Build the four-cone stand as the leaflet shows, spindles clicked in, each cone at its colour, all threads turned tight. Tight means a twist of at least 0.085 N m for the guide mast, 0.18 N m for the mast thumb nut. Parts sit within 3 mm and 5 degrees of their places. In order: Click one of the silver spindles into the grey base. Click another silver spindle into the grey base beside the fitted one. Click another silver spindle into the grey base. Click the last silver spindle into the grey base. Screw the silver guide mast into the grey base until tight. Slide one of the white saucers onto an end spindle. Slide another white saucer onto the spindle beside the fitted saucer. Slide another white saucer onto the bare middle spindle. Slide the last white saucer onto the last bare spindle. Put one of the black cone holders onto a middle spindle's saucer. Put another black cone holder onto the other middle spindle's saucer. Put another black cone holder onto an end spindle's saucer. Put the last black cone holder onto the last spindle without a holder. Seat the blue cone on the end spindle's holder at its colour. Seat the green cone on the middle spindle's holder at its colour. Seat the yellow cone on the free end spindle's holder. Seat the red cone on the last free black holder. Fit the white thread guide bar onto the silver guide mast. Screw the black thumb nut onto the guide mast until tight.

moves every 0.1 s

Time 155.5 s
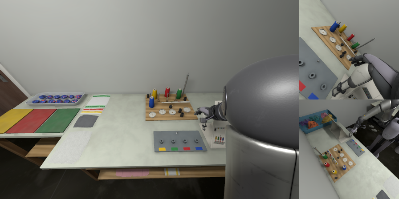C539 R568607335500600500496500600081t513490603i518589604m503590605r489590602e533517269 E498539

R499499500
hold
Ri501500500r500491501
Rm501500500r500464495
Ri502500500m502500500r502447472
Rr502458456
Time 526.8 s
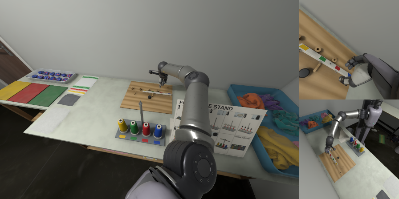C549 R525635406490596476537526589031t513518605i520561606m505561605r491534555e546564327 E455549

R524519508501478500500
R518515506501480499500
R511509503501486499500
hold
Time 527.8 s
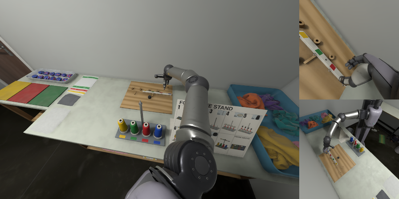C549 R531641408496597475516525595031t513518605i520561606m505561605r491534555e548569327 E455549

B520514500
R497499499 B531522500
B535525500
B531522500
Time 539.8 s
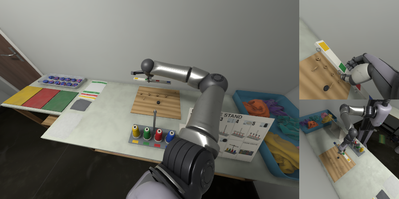C549 R497606388501599510515490598017t513525605i519554605m505555605r491536547e559562321 E455549

R451466470513499498500
R448472469509499499500e470474507
R447477469
R450488470501499500500t501519493i500490497
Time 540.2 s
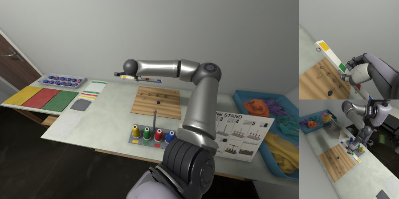C549 R480596378502598520514480597017t513525605i519554605m505555605r491536547e550552323 E455549

R456498474
R469508481
R482514489500499500500
R492512494
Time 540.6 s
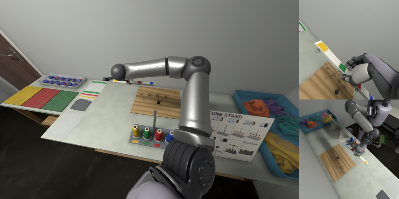C549 R470599373503598520513479597017t512525604i520554605m505555605r491536547e540547325 E455549

hold
hold
hold
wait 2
B497500500
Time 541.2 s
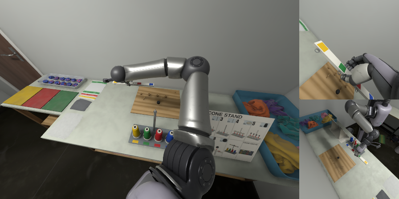C549 R469600372502598520513480597017t512525604i520554605m505555605r491536547e539548325 E455549

B487502500
B473504500
B460505500
B450506500
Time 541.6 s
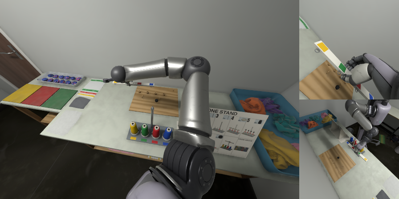C549 R470600371503598520513480597017t512525604i520554605m505555605r491536547e540548323 E455549

Rt503519493 B443508500
B440508500
B441508500
B444507499
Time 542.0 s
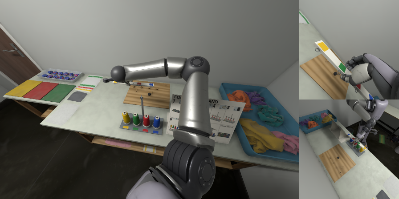C549 R469600372502598520513479597017t513525604i520554605m505555605r491536547e539548325 E455549

B451507499
B461505500
B474504500
B488502500
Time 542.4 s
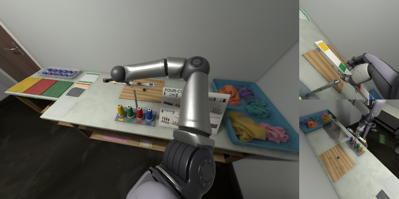C548 R469599373502598521513479597017t513525604i520554605m505555605r491536547e538548326 E455549

hold
hold
hold
hold
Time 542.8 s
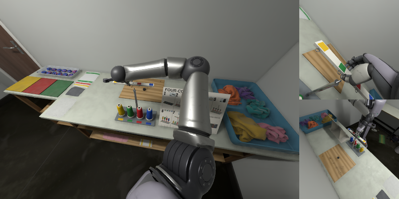C549 R470600372503598520513480597017t513525604i520554605m505555605r491536547e539548324 E455549

hold
hold
hold
R499506500
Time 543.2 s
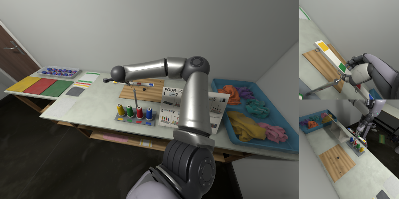C549 R469600372502598520513480597017t513525604i520554605m505555605r491536547e539548325 E455549

R499512500
R499516499
R498516499
hold
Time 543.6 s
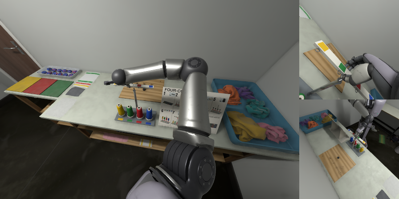C549 R469605372502598520513480597017t513525604i520554605m505555605r491536547e538549325 E455549

R499505499
hold
hold
hold
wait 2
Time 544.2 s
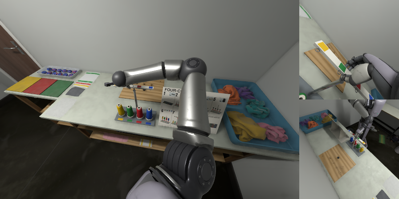C549 R469606373502598520513480597017t513525604i520554605m505555605r491536547e537549326 E455549

R500501500496499500500
R500503501494499499500
R500505501494499499500
R500505500
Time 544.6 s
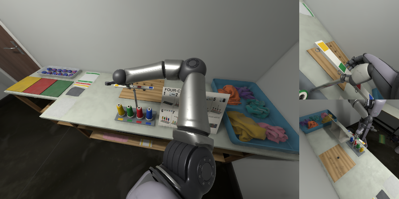C549 R469608373503599515512485598017t513525604i520554605m505555605r491536547e537550326 E455549

R500505499
R500505498
hold
R500502499
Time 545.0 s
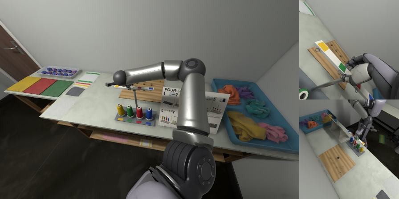C549 R469610373503599514512486598017t513525604i520554605m505555605r491536547e537550326 E455549

R500500499
hold
hold
R500503498t504519494i498489497
R499508498
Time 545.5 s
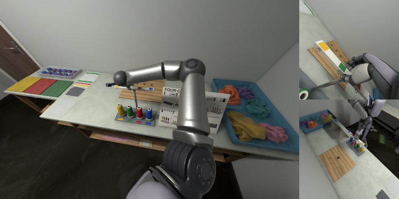C549 R469610373503599514512486598017t514525604i520554605m505555605r491536547e537550326 E455549

R499510499
R499508499
R500504499
R500502498t501515496i499492498m500494498
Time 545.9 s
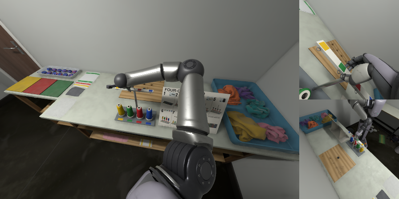C549 R469613373503599514512486598017t514525605i520554605m505554605r491536547e536551326 E455549

Rt500505498i500497499m500498499
Rt500499500i500501500m500501500
R500499499t500498500i500502500m500502500
Rt501497500i500503500m500503500
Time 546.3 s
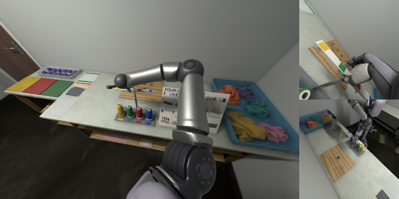C549 R469614373503599514511486598022t513522605i520556606m505556605r491536547e536551327 E455549

Rt501496500i500504500m500504500
Rt500495500i500505500m500505500r500499504
Rt499496500m500503500r500497505
Rr500498506
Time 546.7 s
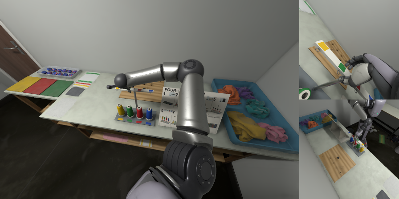C549 R469614373503599514512486598031t514517605i520561606m505561605r491534551e536551327 E455549

Rt499499500r500499504
Rr500500503
Rr500500502
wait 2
R499490500t500496500i500505500m500505501
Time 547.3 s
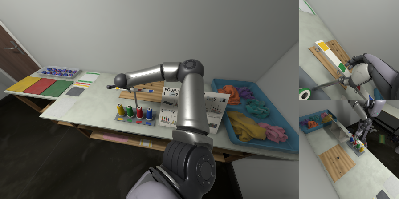C549 R469614373503599514512486598032t513517605i520562606m505561605r491534555e536551327 E455549

R497481503499499500500
R493474517497495500500m500504500
R489477531494491501500i500501500
R491490543491488501500
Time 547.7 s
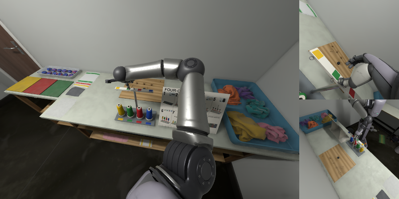C549 R467607378502599511507489599041t513513605i520566606m505566605r491534555e535550326 E455549

R496506548491486501500
R505523545493487501500
R514536538495488501500
R520545531498490501500
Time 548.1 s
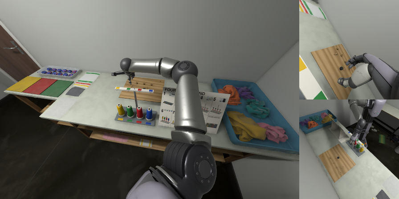C549 R468613393501600501491499600041t513513605i520566606m505566605r491534555e532554328 E455549

R521546525500491500500
R517540518501493500500
R511531511
R506518505500498500500
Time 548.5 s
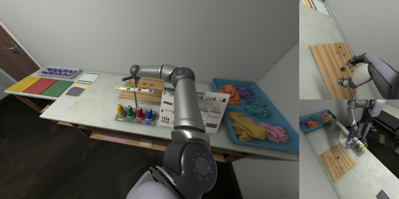C549 R474627401501600500483500598041t513513605i520566606m505566605r491534555e533561330 E455549

hold
hold
hold
B501499500
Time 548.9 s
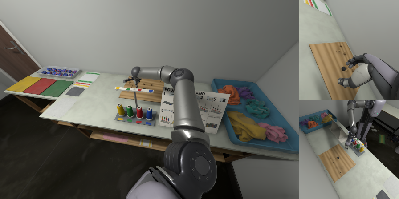C549 R474629401501600500482500598041t513513605i520566606m505566605r491534555e532562330 E455549

B504492500
B510480500
R501501501 B516466500
B521456499
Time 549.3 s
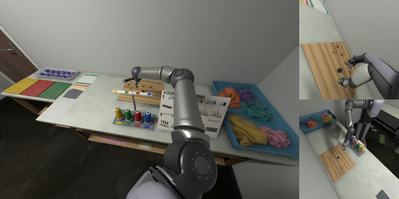C548 R475629402501600501482500598041t513513605i520566606m505566605r491534555e532562329 E455549

B523450499
B523451500
B521456500
B517465500
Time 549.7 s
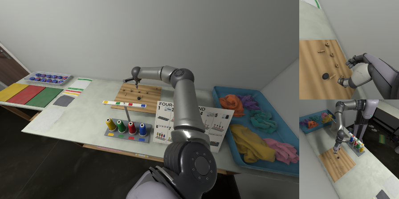C549 R474630401500600500482500598041t513513605i520566606m505566605r491534555e531562327 E455549

B511478500
hold
hold
hold
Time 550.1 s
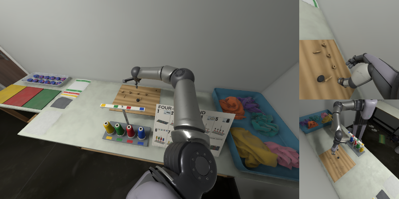C549 R474629401501600500482500598041t513513605i520566606m505566605r491534555e533562330 E455549

hold
hold
hold
hold
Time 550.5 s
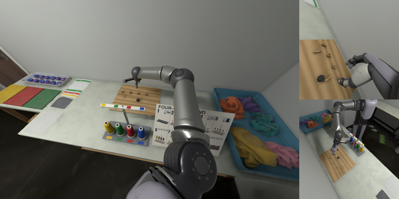C549 R474630401501600500482500598041t513513605i520566606m505566605r491534555e532562329 E455549

hold
R500509498
R500522498
R499539498
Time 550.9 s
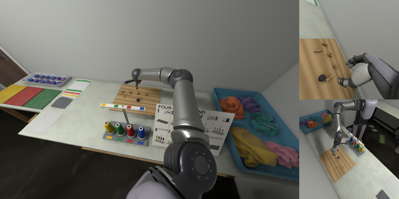C549 R475634401501600500482500598041t513513605i520566606m505566605r491534555e532563330 E455549

R498550498
R498557497
R499557497
R499548497
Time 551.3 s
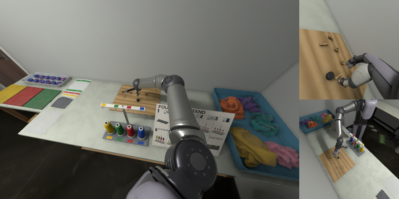C549 R474653401501600500482500598041t513513605i520566606m505566605r491534555e526571331 E455549

R499535498
R500520498
hold
hold
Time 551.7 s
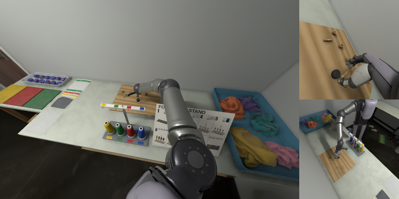C549 R474661400501600500482500598041t513513605i520566606m505566605r491534555e522576331 E455549

hold
hold
R499506500500500501500
R499514500
R499522500
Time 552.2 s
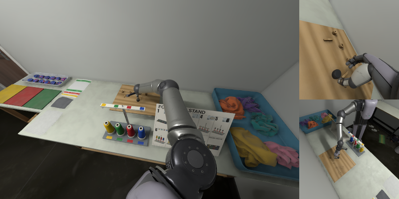C549 R474663401500600500482500598041t513513605i520566606m505566605r491534555e521577331 E455549

R499524499
R499523499
R499519499
R500512499
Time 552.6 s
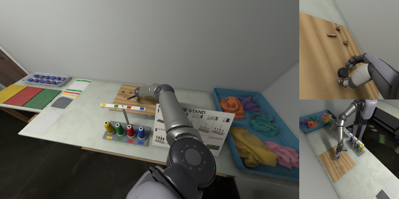C549 R474671401500600500482500598041t513513605i520566606m505566605r491534555e517583330 E455549

hold
hold
Rt500505500i500496500m500496500
Rt500506500i500495500m500495500
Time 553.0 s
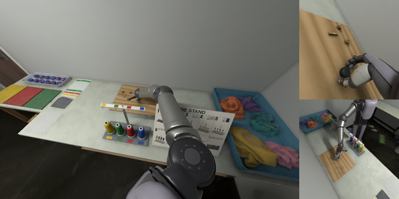C549 R473673401500600500482500598039t513514605i520565606m505565605r491534555e516585330 E455549

Ri500494500m500495500
Rt500505500i500494500m500495500
Rt500505500i500494500m500495500
Rt500505500i500494500m500495500
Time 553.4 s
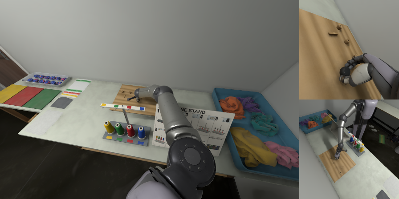C549 R473673401500600500482500598026t513520605i520558606m505559605r491534555e516585330 E455549

Rt500501500i500498500m500499500
Rt500506498i499497499m500499499
Rt501511497i499496498m500497498r500500498
Rt501513496i499494498m500495498
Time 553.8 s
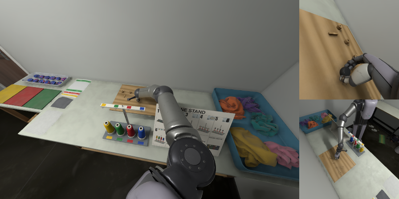C549 R474673401500600500482500598025t513521604i520557606m505558605r491534555e516585330 E455549

Rt501512497r500500498
Rr500500498
Rr500500498
Rr500500498
hold
Rr500500498
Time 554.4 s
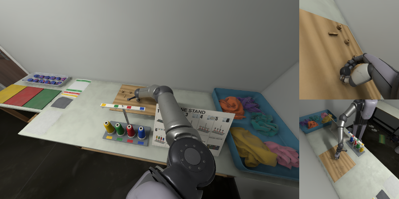C549 R474673401500600500482500598024t513521604i520557605m505558605r491534550e516585330 E455549

hold
R500492498
R500482498500498500500r500501498
R499467495500494500500
R498453488500489500500
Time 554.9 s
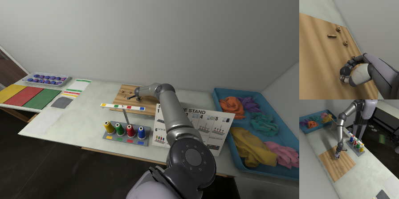C549 R473668400500600500479500598024t513521604i520557605m505558605r491535548e519580331 E455549

R497445480500485500500e540463501
R496442473500484500500r500501499
R495443468500484500500
R494444465500485500500
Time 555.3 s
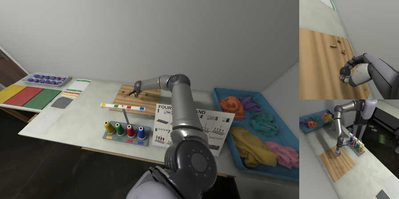C549 R472649393500600500462500593024t513521604i520557605m505558605r491536547e533568331 E455549

R494446463500486500500
R493447461500486500500
R493448459500486500500
R493449458499485500500
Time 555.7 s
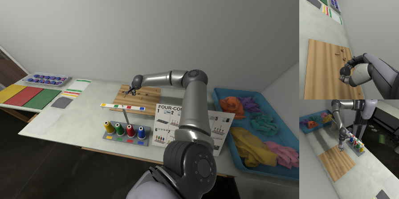C549 R470630380499600501447499585024t513521604i520557605m505558605r491536547e546561327 E455549

R493451456499485500500
R492454454499484500500
R491457452500483500500
R491459450500482499500
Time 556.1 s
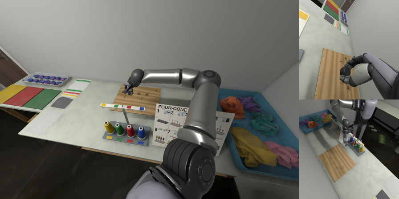C549 R467614365499600500432499573024t513521604i520557605m505558605r491536547e554560323 E455549

R491464447500481499500e513503494
R490468445500480500500
R491476447500479500500
R492486453500479500500
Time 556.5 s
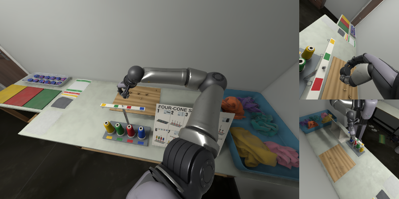C549 R464603347499600501417499555024t513521604i520557605m505558605r491536547e558561321 E455549

R493498463499480499500
R495510475499482500500
R497514486499487500500
hold
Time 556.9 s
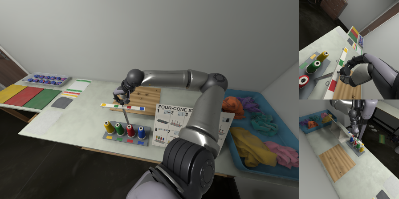C549 R463605337500600500407500536024t513521604i520557605m505558605r491536547e559562321 E455549

R499504497500497500500
hold
Rt502511498i499493499
hold
